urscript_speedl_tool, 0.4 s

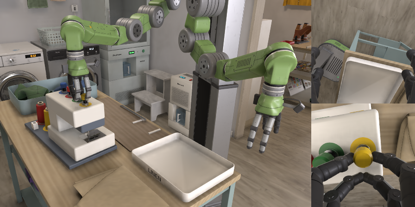R -284 381 949, 0 100 0, 59 0 -81, 20, tips 18 -18 146, 18 19 146, -18 5 145, -18 -4 145. L 350 424 737, 0 100 0, -61 0 -79, 126, tips 18 74 147, 18 -74 147, -18 -74 147, -18 74 147. Base. Camera 1422, 1 39 92, 100 -1 0

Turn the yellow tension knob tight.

speedl(in_tool([0.002, 0.001, 0.001, 0.00, 0.00, 0.00]), a=5) # right
rq_move(208) # right
set_thumb([-0.003, -0.075, 0.038]) # right
set_index([0.000, 0.106, 0.061]) # right
set_middle([0.000, 0.095, 0.068]) # right
set_ring([0.000, -0.096, 0.069]) # right
speedl(in_tool([0.000, 0.000, 0.000, 0.00, 0.00, 0.00]), a=5) # left
rq_move(0) # left
set_thumb([0.000, 0.000, 0.000]) # left
set_index([0.000, 0.000, 0.000]) # left
set_middle([0.000, 0.000, 0.000]) # left
set_ring([0.000, 0.000, 0.000]) # left
set_base([0.000, 0.000, 0.000])
